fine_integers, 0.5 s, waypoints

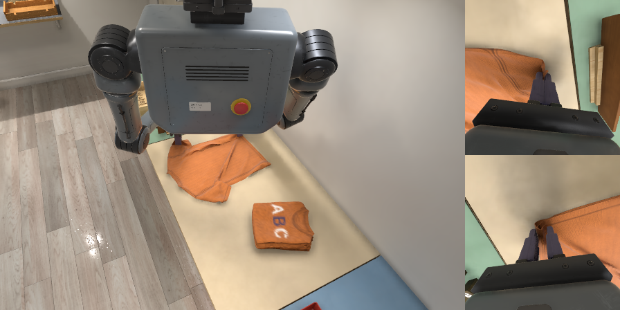R 487 -121 831, 0 0 -100, -92 -40 0, 20. L 424 169 827, 0 0 -100, 100 -8 0, 4. Base. Camera -685 13 1861, 70 -7 -71, -5 -100 5
48721,-12080,83085,-26265,17224,18,1995,42396,16920,82688,23060,21313,32,397,0,0,0

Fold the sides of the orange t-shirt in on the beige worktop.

49330,-11910,83685,-26268,17209,3,4004,42495,16907,82600,23046,21326,30,124,6,-1,4
